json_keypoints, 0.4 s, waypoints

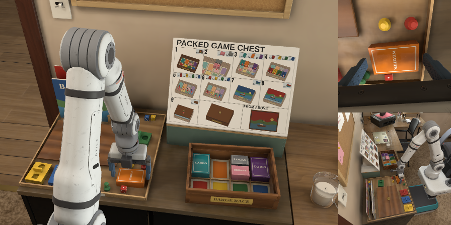R 422 -28 41, 0 0 -100, 5 -100 0, 106. Base. Camera -395 -282 1007, 76 12 -64, 15 -99 0
{"arm": {"points": [421.8, -27.7, 161.1, 418.5, 35.2, 41.2, 425.0, -90.4, 41.0]}, "base": [0.0, 0.0, 0.000]}

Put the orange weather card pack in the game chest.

{"arm": {"points": [421.6, -27.7, 153.9, 418.6, 35.2, 33.9, 425.1, -90.4, 33.8]}, "base": [0.0, 0.1, 0.000]}
